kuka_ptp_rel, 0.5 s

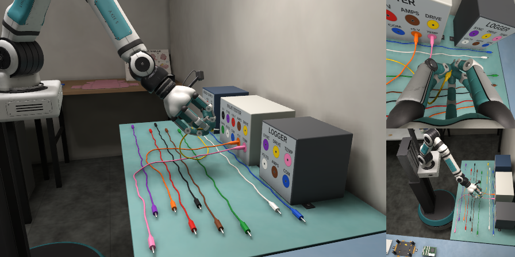R joints 39 26 122 -34 -17 143, 567 -354 139, 66 -32 -68, -68 -65 -35, 6, tips 0 -10 143, 12 -4 145, 6 7 142, -5 12 144, -13 -7 144. Torso joints 666. Base. Camera 235 -1131 393, 33 90 -29, 94 -35 -1

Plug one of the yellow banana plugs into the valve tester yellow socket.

PTP_REL {A1 -1.70, A2 10.10, A3 -7.19, A4 -9.77, A5 -16.58, A6 -9.89}
GRIP(6.2)
